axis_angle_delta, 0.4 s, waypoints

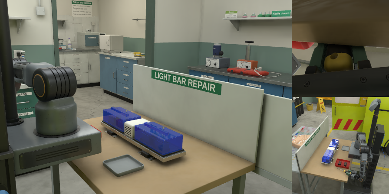R 139 396 20, 94 -33 -9, 33 94 1, 33. Base. Camera -241 -951 513, 57 79 -23, 81 -58 2

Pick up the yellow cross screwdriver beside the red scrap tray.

position: 0.2 -0.1 2.3; rotation: 0.30 0.95 0.09 2.6; gripper: 1.6
base: 0.0 0.0 0.0
